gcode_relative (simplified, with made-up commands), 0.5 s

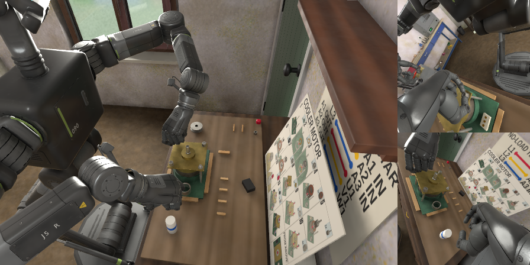R 394 -214 164, 0 0 -100, 82 58 -1, 9, tips 17 30 106, 18 65 108, 6 43 74, -10 40 66, -21 39 59. L 363 47 105, 10 -7 -99, 59 81 0, 3, tips 18 -34 106, 19 -58 108, 7 -45 63, -10 -43 56, -22 -42 51. Base. Camera 546 -529 744, -13 70 -70, 99 15 -3

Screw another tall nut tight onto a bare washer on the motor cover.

T1 G91 G1 X0.4 Y-0.2 Z-0.2 A0.0 B0.0 C0.0 S9.1
T2 G91 G1 X-0.7 Y-0.9 Z-0.2 A-0.4 B0.1 C-27.3 S0.0
